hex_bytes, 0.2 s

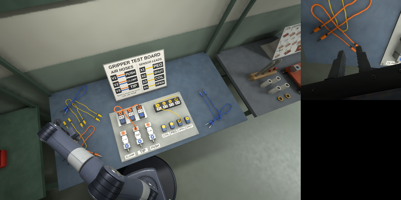R -394 872 108, 4 100 -4, 73 0 69, 25. Base. Camera 1086, 3 92 39, 100 -3 0

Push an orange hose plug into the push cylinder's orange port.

86D7678BF84B6C69FDC6D800800800
